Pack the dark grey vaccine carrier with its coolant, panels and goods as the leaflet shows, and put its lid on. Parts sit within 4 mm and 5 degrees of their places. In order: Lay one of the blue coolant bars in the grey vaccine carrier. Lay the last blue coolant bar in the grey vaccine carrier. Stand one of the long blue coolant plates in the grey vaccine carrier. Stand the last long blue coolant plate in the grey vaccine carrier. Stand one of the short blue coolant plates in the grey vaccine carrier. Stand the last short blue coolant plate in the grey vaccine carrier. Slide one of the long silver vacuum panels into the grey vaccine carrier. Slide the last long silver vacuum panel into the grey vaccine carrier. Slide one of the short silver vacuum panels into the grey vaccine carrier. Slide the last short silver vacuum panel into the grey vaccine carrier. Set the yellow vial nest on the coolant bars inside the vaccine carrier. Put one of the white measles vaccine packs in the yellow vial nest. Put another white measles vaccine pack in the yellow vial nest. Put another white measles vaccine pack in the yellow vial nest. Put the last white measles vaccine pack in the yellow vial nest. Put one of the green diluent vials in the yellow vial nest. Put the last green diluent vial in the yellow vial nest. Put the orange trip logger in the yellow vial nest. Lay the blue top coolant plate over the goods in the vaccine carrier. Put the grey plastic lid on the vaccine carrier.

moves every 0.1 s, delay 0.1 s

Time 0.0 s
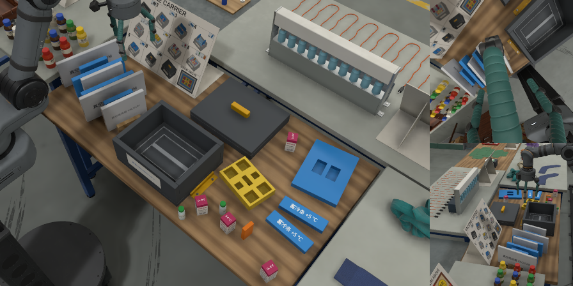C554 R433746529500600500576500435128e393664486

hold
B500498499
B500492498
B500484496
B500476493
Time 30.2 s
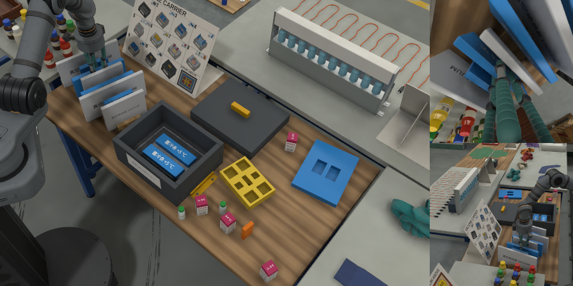C554 R389809560500600501556500417031e382694518

R500480500
R500471500
R500465499
R500457500
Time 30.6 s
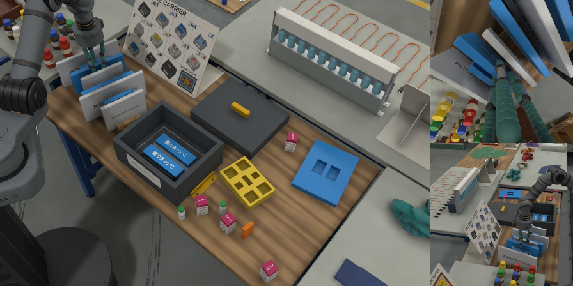C554 R389798560500600501556500417031e381687514

R500451500
R500447500
R503447498
R513455489500505500500
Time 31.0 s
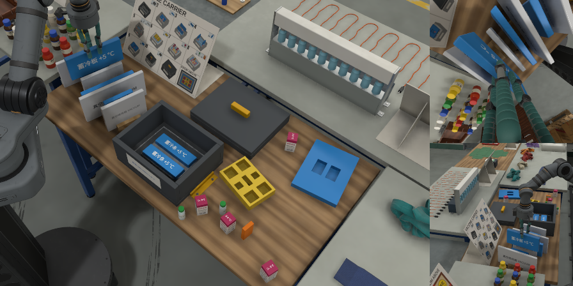C554 R389776560500600501556500417031e380678507

R524466480500511500500
R534481471500515501500
R539493466500517501500
R541499464499518500500
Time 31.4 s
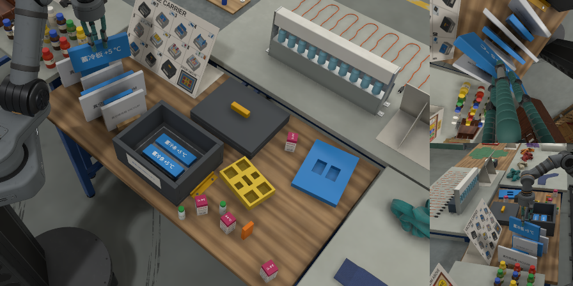C554 R402767549500600501538501408031e386670496

R540499464499518500500
R539499464499518500500
R540499464500518500500
R541499464500518499500
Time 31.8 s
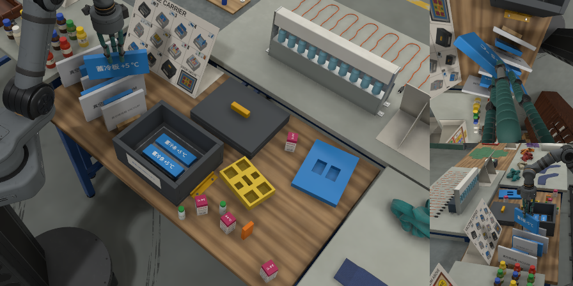C554 R420768533500600501512501401031e395667486

R540499464499518500500
R539499465499518500500
R540499465500517500500
R540498464500517499500
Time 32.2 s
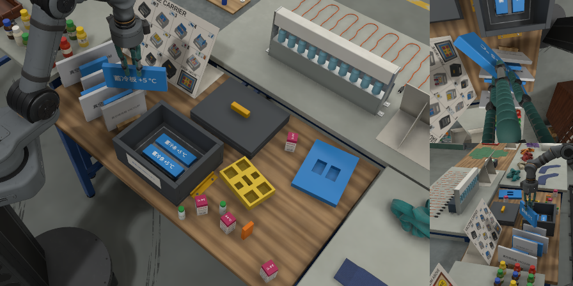C554 R437768518500600500485500401031e404665478

R540498464500518499500
R540499464500518500500
R540499465500518500500
R540499465500518499500
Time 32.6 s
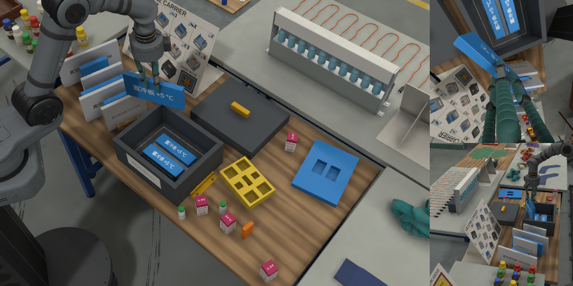C554 R454768503500600501460500409031e414666470

R539499465499518499500
R538503466499517499500
R535508469500516499500
R522515480501510500500
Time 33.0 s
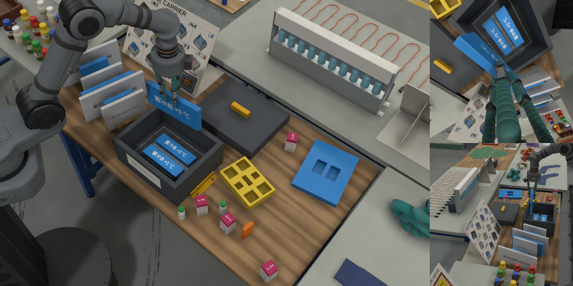C554 R471770488500600500437500422031e424669463

R510518491
R502512499499500499500
R499503501
hold
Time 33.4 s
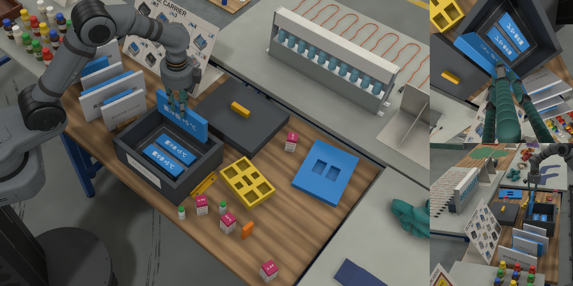C554 R473775486500600499435500424031e428672463

hold
hold
hold
R499507501
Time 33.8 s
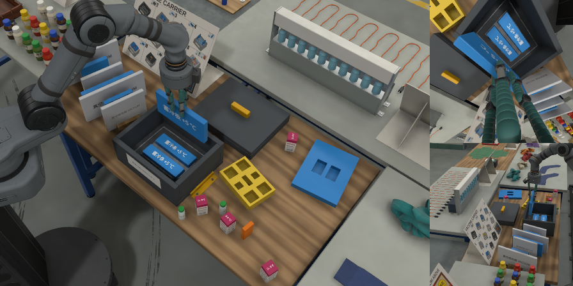C554 R473775486500600500435500424031e428672463

R499516501
R499525500
R500530500501500500500
R500536500
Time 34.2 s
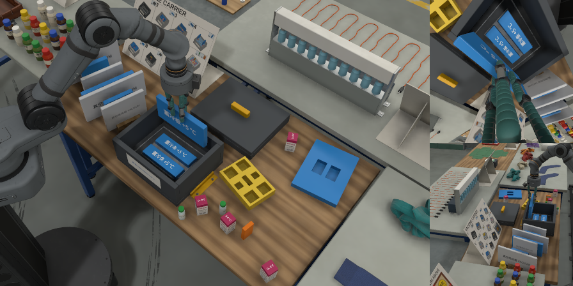C554 R473786486500600500435500424031e431676465

R500538500
R499535500
R499528500
R499518500
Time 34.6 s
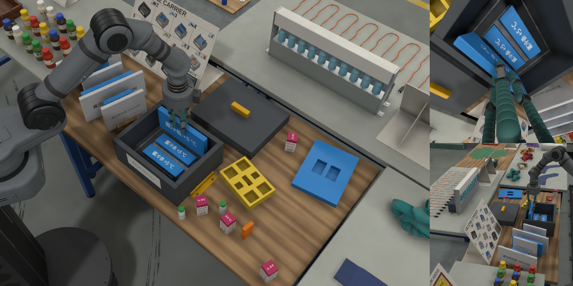C554 R473801486500600500435500424031e437684468

R500510500
R500507500
R500506500
hold
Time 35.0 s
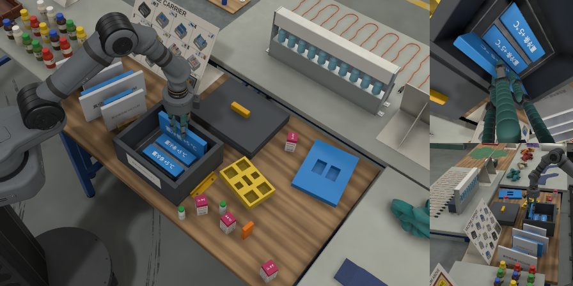C554 R473806486500600500435501424031e439686469

hold
R499500499
R499501499500500500510
R499501499499500500504
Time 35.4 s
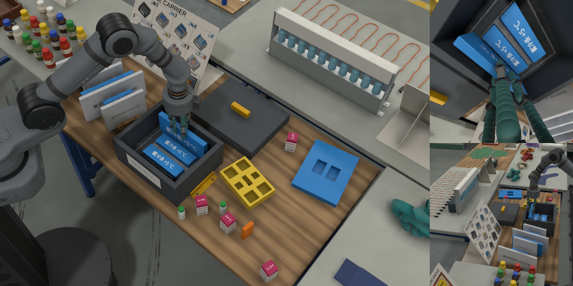C554 R473806486501600501435501424032e439686469

R500500499
R500493500
R500484500
R499478500
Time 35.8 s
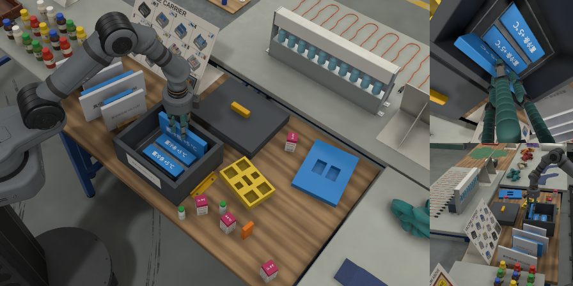C554 R473803486501600500435500424035e438684468

R497476502
R486477511500499501500
R474480522500497501500
R464488530500496500500
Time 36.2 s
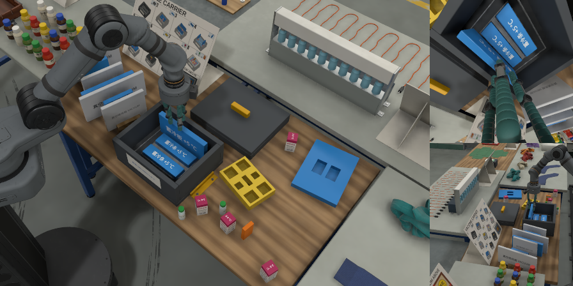C554 R467793490500600500437500423035e431678469

R459496534500496500500
R458500535500496500500
R458501534500496501500
R457500534500496501500
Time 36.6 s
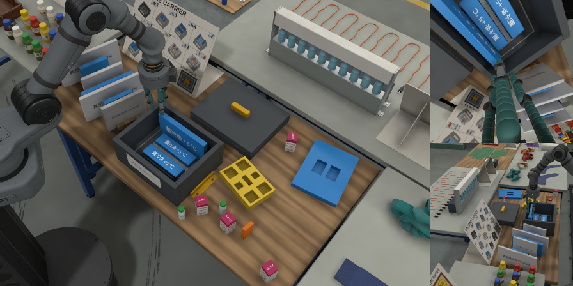C554 R450792505500600500441501419035e419674479

R457500534500495500500
R457500534500495500500
R458500534500496500500
R458500534500496501500
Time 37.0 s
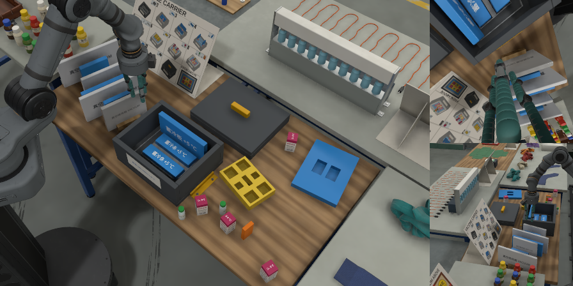C554 R431792520501600500447501415035e407674489

R458500533500495501500
R458500534500495500500
R458500534501496500500
R459500533501496500500
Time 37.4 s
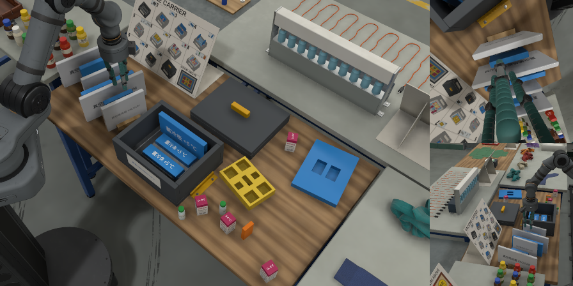C554 R413792534501600500453500412035e394675498

R463500529500496501500
R472500523500497501500
R481500515501498500500
R490499508501499500500
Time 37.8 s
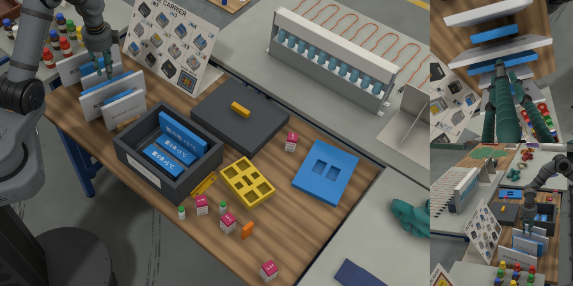C554 R400792544500600500457500410035e386677504

hold
hold
hold
hold
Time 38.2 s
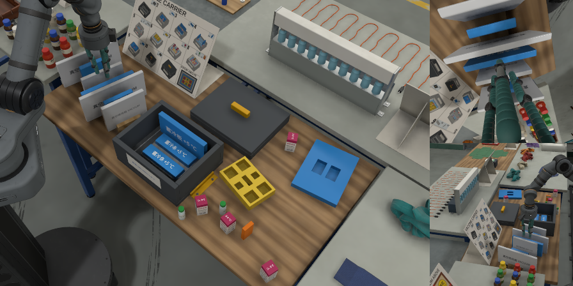C554 R399792545500600500457500410035e385677505

R500508500
R501517500
R501523500
R500524500
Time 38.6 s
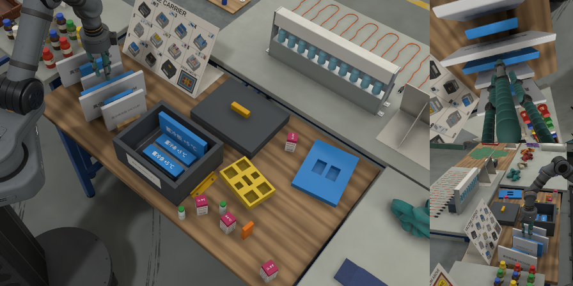C554 R400798545500600500457500410035e387681507

R499522500
R500519500
R500516500
R500513500
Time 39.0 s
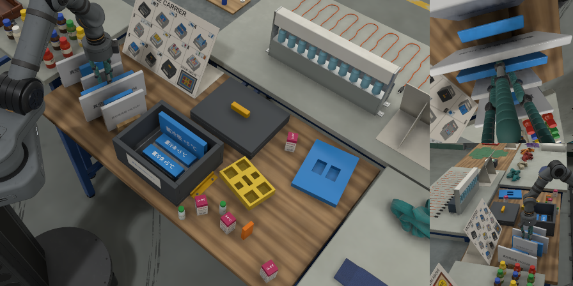C554 R400807545500600500457500410035e388686511

R500508500
hold
hold
R500499500500500500488
hold
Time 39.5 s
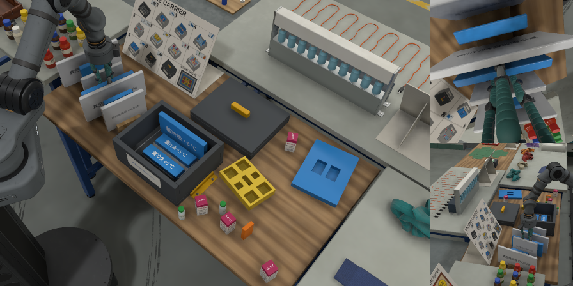C554 R400809545500600501457500410035e388687512

hold
hold
hold
hold
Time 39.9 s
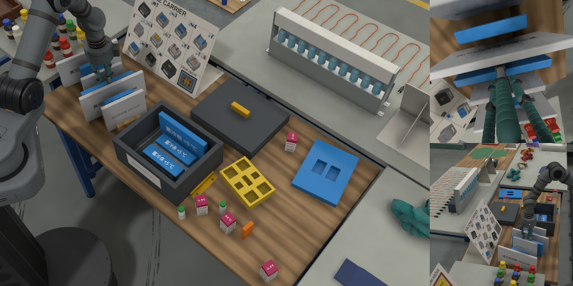C554 R400809545500600500457500410031e388687512

hold
hold
R500490500
R500480500
R500470500
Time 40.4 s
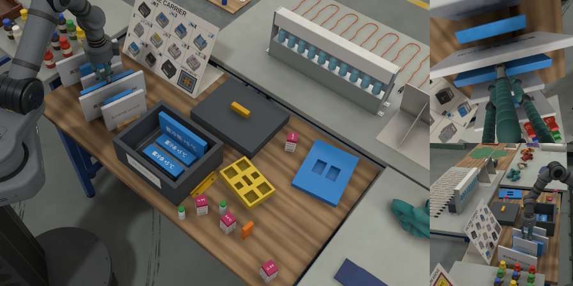C554 R400805545500600500457500410031e388684510

R500462499
R500453500
R500447500
R501444499
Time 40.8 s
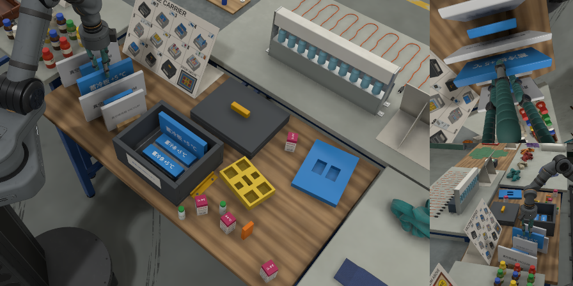C554 R399786545500600500457500410031e385674502

R503446496500501500500
R512459482500508500500
R521475468500515500500
R527490457500520500500
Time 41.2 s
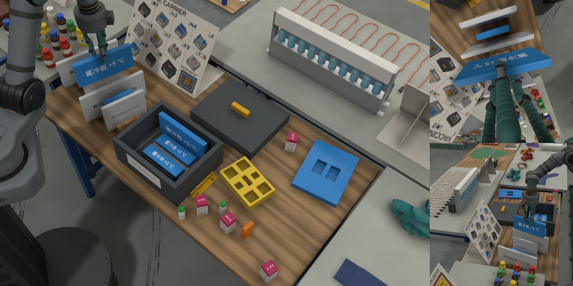C554 R404769538500600501447501415031e384665490

R530499453499521500500
R530503452499521500500
R530504452499521500500e511493477
R529503452499522500500e511494478
